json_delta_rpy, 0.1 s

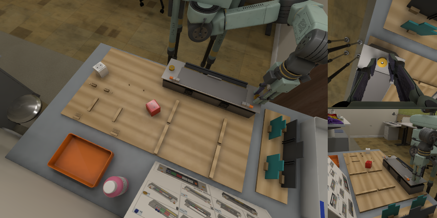R 529 293 111, 0 0 -100, 98 22 0, 32. Base. Camera 920 -17 624, -42 -7 -90, -24 97 4

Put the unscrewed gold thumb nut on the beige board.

{"arm": {"position": {"x": -0.5, "y": 0.1, "z": 0.4}, "rotation": {"roll": 0.2, "pitch": 0.0, "yaw": -11.8}}}
